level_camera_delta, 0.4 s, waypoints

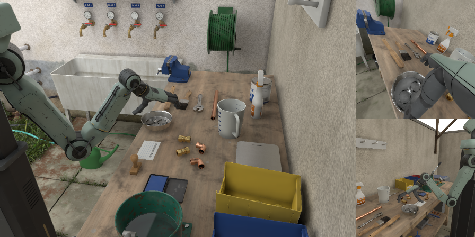R -128 663 1182, -12 96 27, 91 0 42, 115, tips 19 -43 126, 28 154 127, 5 154 128, -16 155 123. Camera 749, -2 52 86, 100 3 0

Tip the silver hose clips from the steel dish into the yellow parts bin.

R500548500t500504503i499499502m500497503r500497504
